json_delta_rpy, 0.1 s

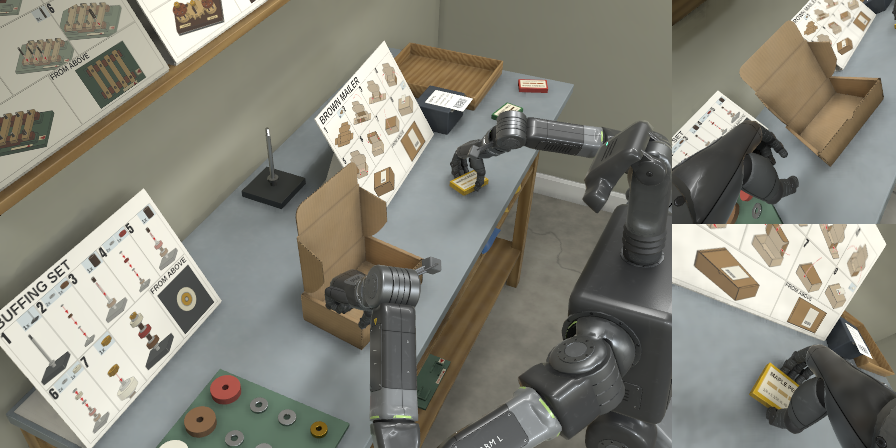R 512 -433 22, 0 -1 -100, 94 -34 1, 50, tips 16 14 124, 21 79 125, 4 78 125, -13 78 122, -28 74 109. L 458 219 159, 13 -6 -99, -90 41 -14, 18, tips 15 -24 125, 15 -70 126, 6 -44 74, -10 -40 66, -22 -39 60. Base. Camera -55 1043 1177, 43 -64 -64, -85 -52 -4

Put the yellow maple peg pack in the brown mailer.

{"right": {"position": {"x": 0.1, "y": -0.1, "z": 9.8}, "grip": 0.36, "thumb": {"thumb_x": -1.0, "thumb_y": 0.1, "thumb_z": -0.7}}}
